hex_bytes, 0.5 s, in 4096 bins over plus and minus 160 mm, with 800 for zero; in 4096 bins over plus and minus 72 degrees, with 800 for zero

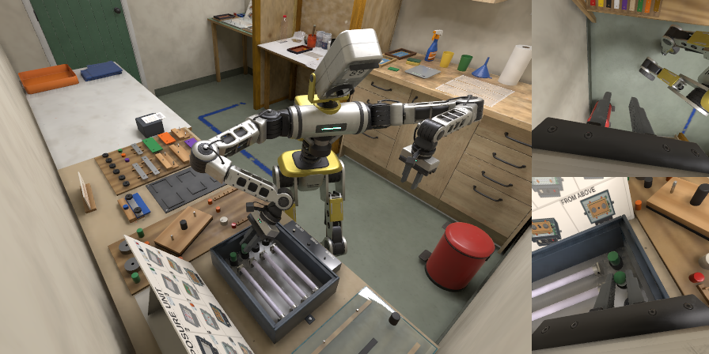R -58 824 637, -59 74 -31, -47 -1 88, 19. L 512 686 810, 0 100 0, -52 0 85, 32. Base. Camera 888, 1 64 77, 100 -1 0

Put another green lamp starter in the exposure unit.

7AF807856800800800FEC800800800800800800B45800800800
